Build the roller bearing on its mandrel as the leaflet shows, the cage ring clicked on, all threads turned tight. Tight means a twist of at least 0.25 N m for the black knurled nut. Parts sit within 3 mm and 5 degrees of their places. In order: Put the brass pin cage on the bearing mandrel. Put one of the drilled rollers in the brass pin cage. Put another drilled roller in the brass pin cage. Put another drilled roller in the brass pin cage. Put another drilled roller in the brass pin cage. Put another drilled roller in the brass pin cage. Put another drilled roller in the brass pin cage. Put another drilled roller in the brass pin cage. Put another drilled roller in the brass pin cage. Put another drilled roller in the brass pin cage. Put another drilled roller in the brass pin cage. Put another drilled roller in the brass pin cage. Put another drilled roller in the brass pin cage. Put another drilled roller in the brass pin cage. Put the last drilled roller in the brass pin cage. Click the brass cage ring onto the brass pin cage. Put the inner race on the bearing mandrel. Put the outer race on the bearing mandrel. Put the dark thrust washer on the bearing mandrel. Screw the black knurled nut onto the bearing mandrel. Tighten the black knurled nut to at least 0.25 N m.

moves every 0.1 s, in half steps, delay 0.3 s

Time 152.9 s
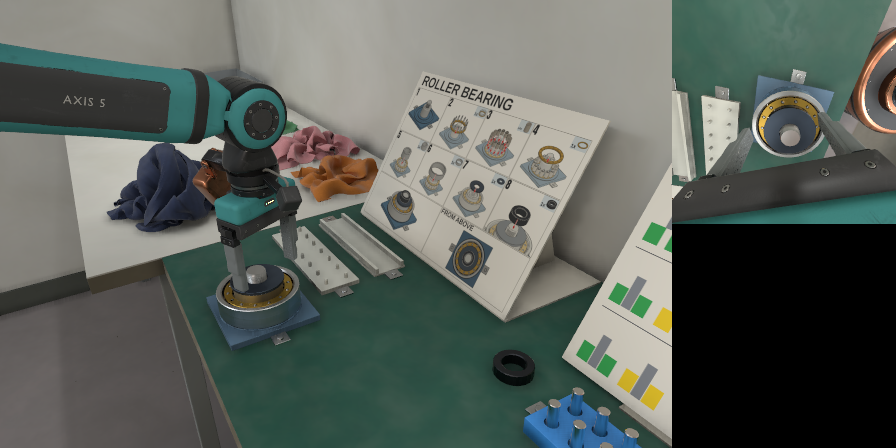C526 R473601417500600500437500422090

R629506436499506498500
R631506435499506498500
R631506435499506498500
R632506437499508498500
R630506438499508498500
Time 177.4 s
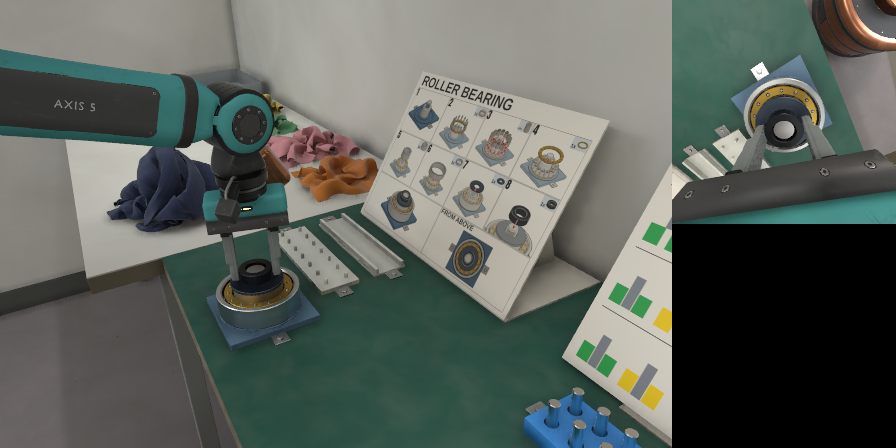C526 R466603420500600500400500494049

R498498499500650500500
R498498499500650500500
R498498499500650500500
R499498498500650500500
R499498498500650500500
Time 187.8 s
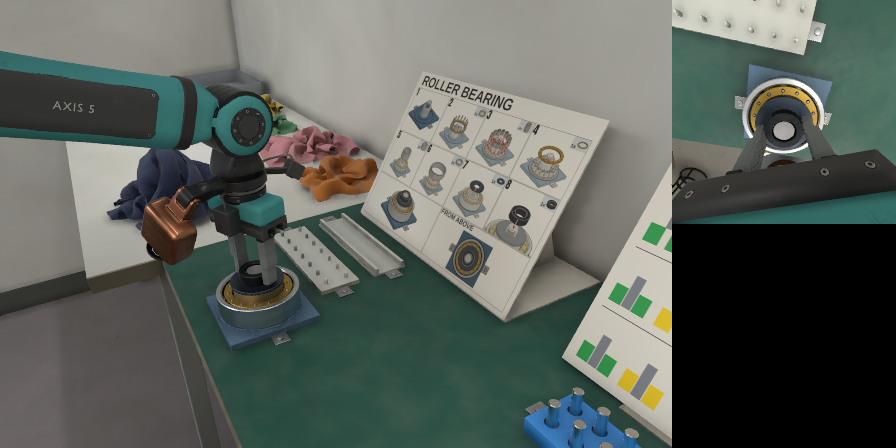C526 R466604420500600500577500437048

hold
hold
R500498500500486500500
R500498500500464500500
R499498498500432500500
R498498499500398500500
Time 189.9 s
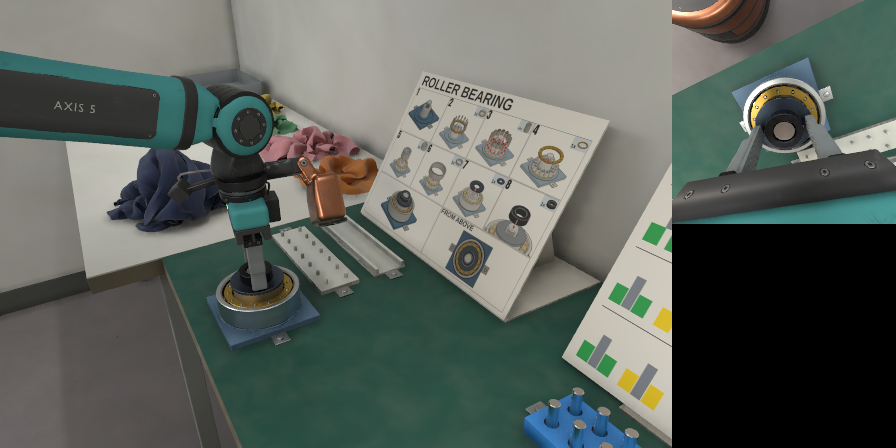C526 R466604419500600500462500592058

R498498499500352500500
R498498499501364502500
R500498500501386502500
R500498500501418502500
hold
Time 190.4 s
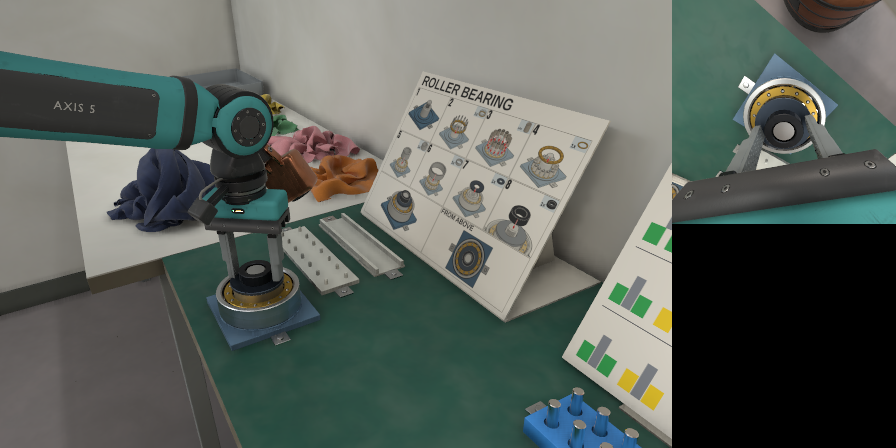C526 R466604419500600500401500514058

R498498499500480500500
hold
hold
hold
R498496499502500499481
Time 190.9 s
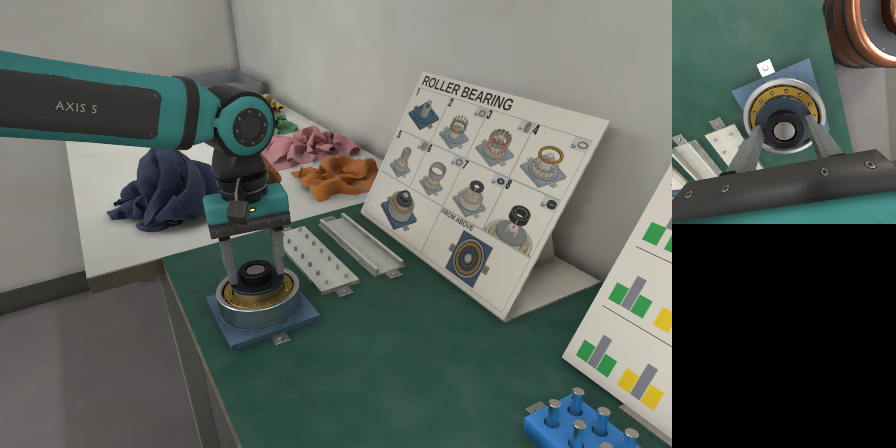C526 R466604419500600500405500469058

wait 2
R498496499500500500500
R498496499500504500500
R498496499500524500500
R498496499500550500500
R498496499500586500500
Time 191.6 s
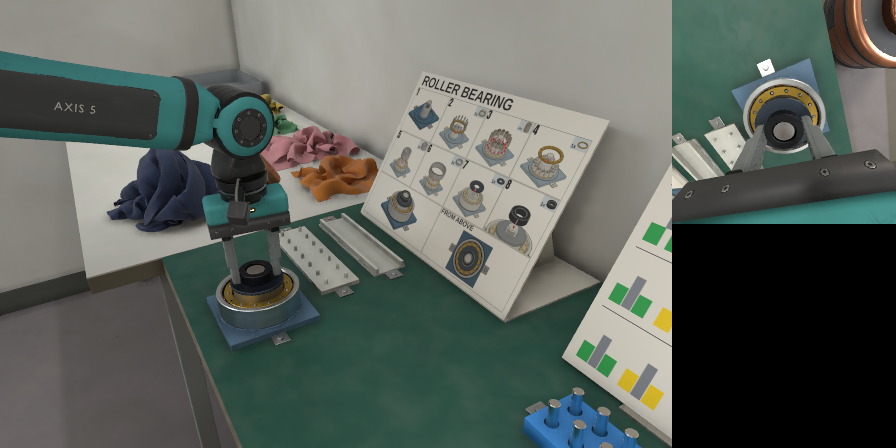C526 R466604419500600500405500469049

R498496499499616498500
R498496499499636498500
R498496499499646498500
R498496499499648498500
R498496499499648498500
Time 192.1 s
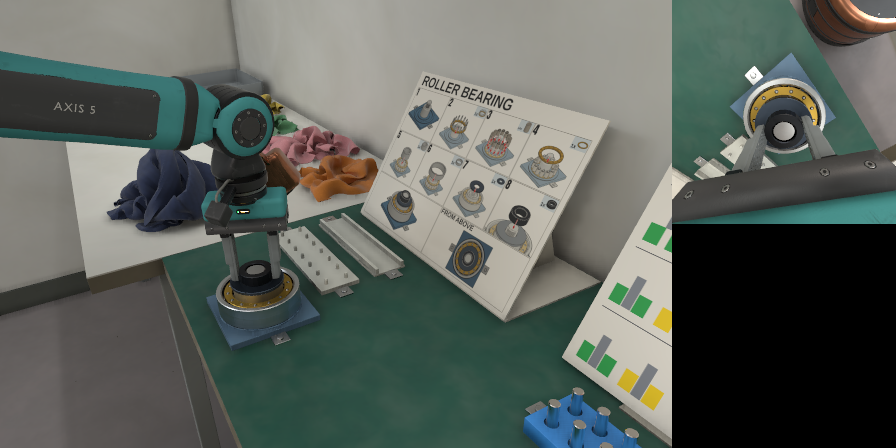C526 R466604419500600500400500507049

R498496499499648498500
R498496499498650501500
R498496499498650501500
R498496499498650501500
R498496499498648501500
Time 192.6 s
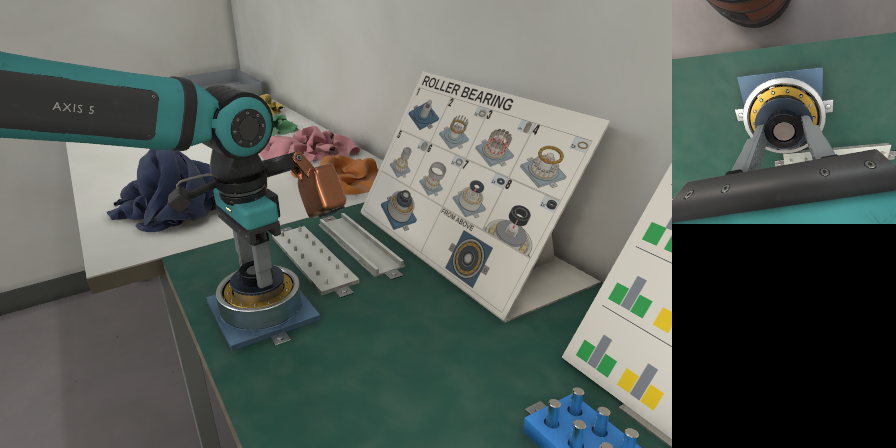C526 R466604420500600500454500589049

R498496499498650501500
R499496498498654501500
R499496498496654501500
R498498499498654501500
R498498499498654501500
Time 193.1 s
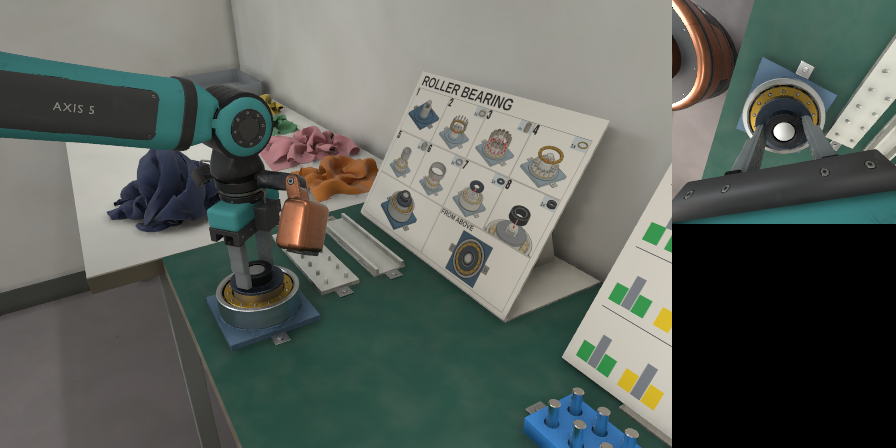C526 R466604420500600501551499586050

R498498499498654501500
R498498499499648502500
R498498499500630500500
R498498499501602502500
R498498501502570499500
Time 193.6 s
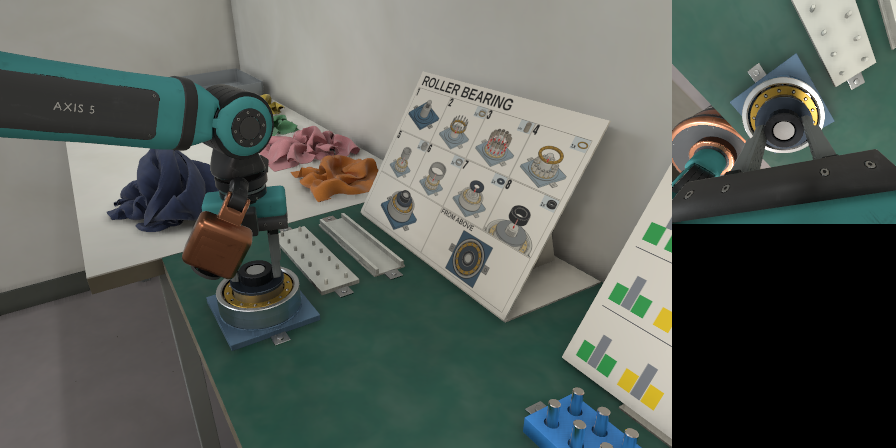C526 R466604419500600500600500500050

hold
hold
hold
hold
hold
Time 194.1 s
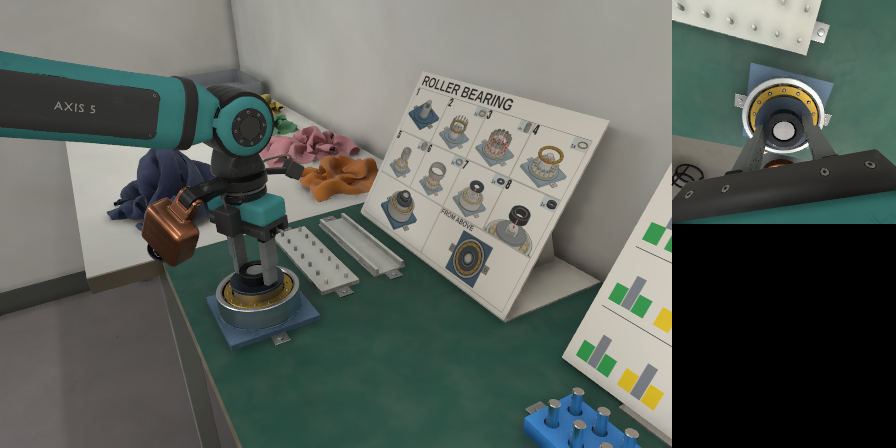C526 R466604419500600500579500438049

R498498499500506500500
R498498499500510500500
R498498499500512500500
R498498501500512500500
R498498501500510500500
hold
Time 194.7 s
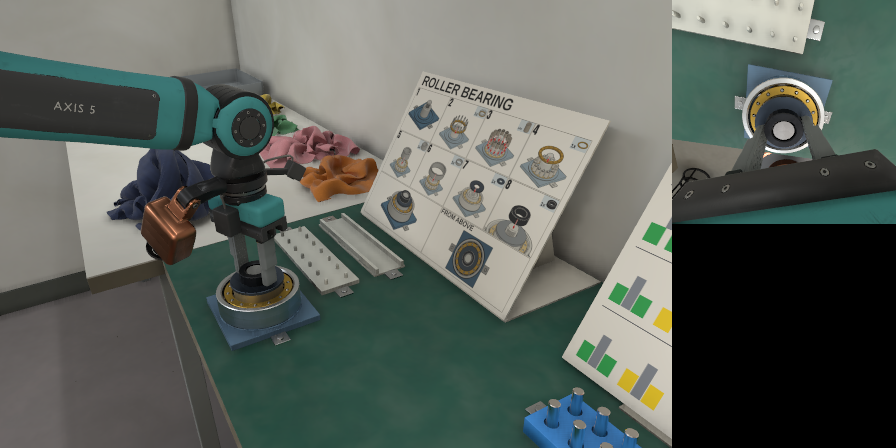C526 R466604419500600500576500435049

hold
hold
hold
R498498499501500502510
hold
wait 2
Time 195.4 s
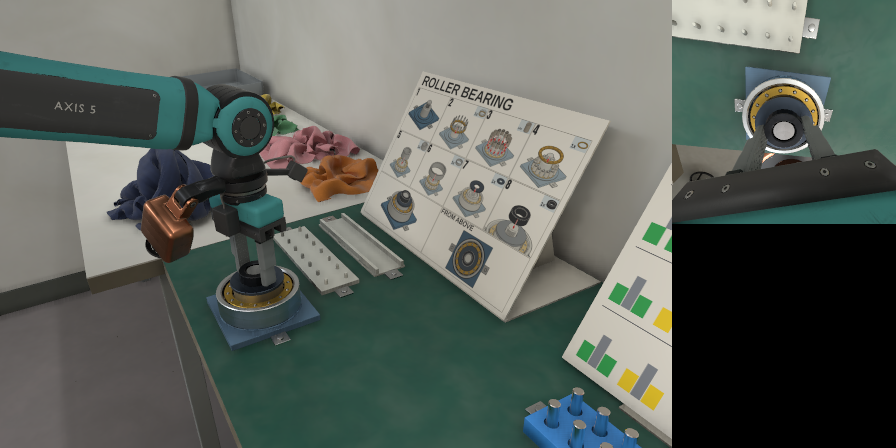C526 R466604419500600500572500431048

R498488499500500500522
R498470499
R498444499
R498416501
R500396500
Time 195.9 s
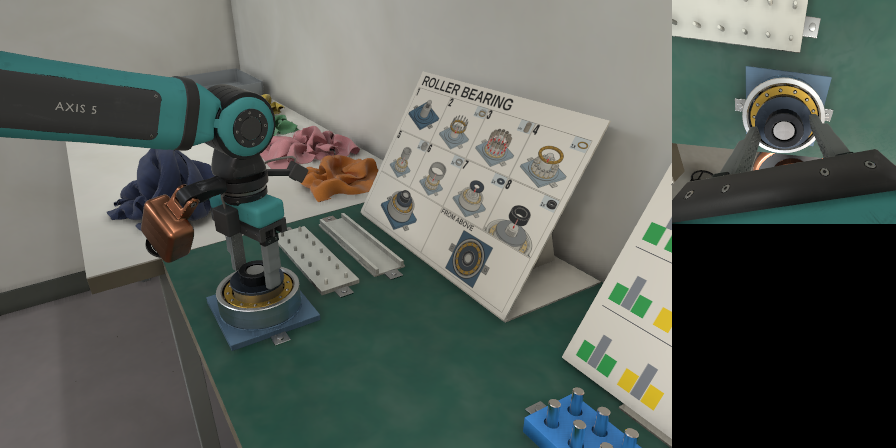C526 R466604419499600500573501431079

R498388501
R498396499
R498416499
R499440498
R500464500
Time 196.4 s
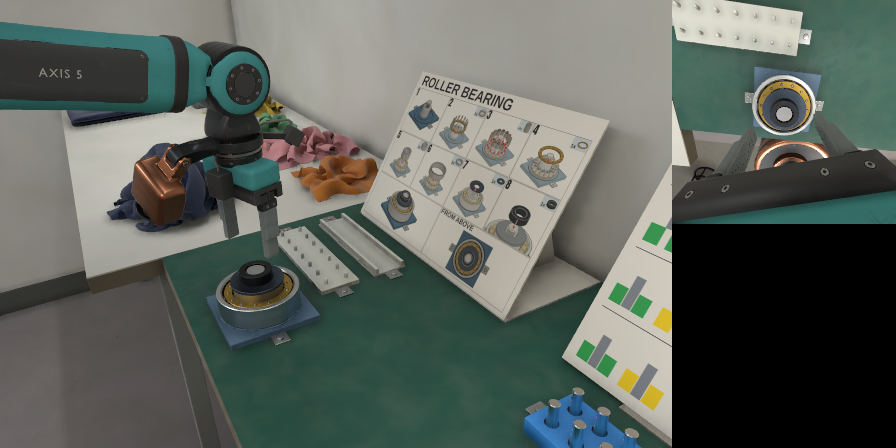C526 R466588419499600500573501431080

R500480500
hold
hold
R498496499
hold
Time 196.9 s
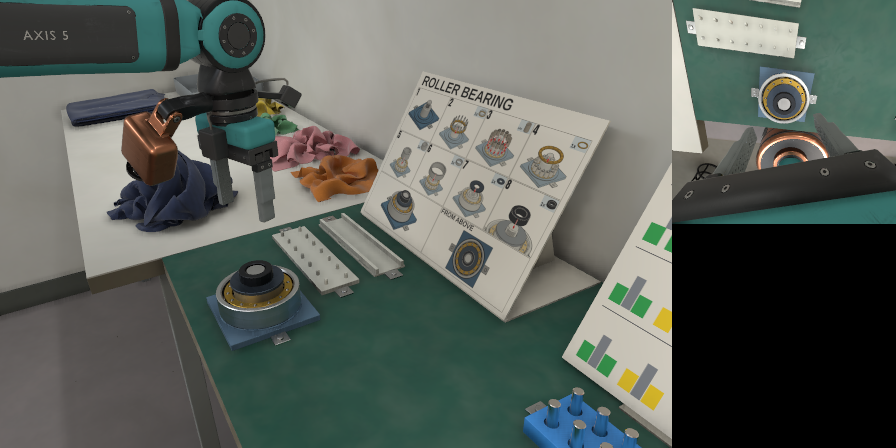C526 R466577419499600500573501431080

hold
hold
hold
hold
hold
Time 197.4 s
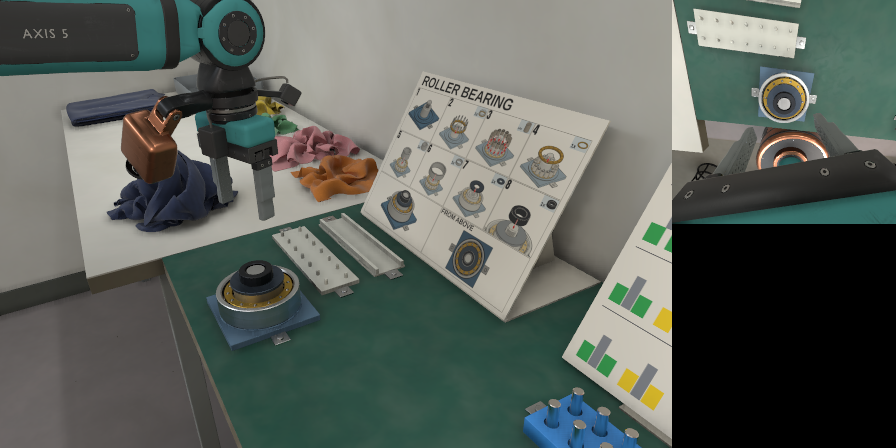C526 R466576419499600500573501431080

hold
hold
hold
hold
hold
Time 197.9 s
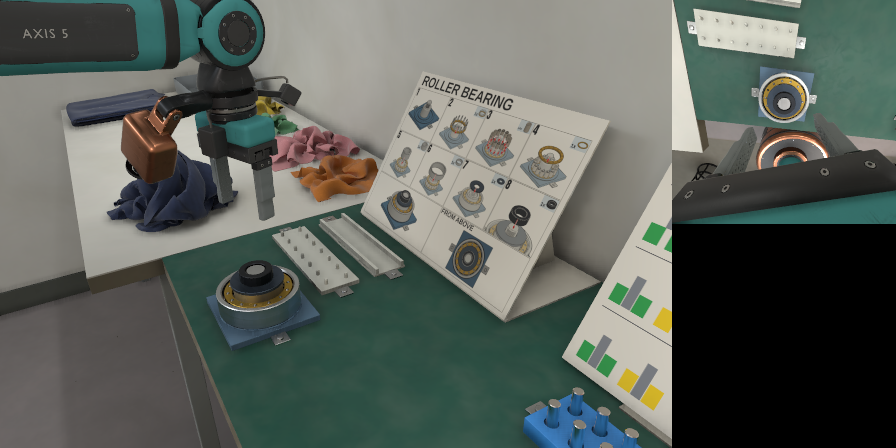C526 R466576419499600500573501431080

done
